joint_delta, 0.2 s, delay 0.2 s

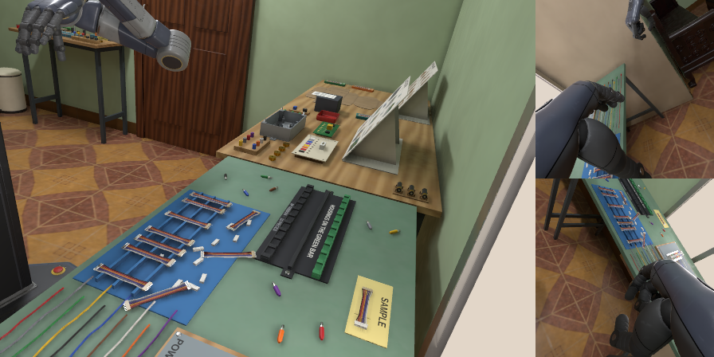R joints 107 59 -50 111 102 -110 -42, 268 -398 244, 0 0 -100, 71 71 1, 11, tips 17 29 106, 17 66 108, 6 43 74, -10 40 66, -22 39 60. L joints 46 74 -43 142 96 -83 23, 250 37 319, 9 -24 -97, -33 91 -26, 96, tips 15 12 123, 21 -106 124, 4 -106 125, -13 -107 122, -28 -104 102. Torso joints 580. Base. Camera 1073 -465 490, -40 81 -44, 86 49 12

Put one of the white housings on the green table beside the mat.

R497501499501499502503501t500500500i500500500m500500500r500500500l500500500 L503495499498500499494500 B548516535
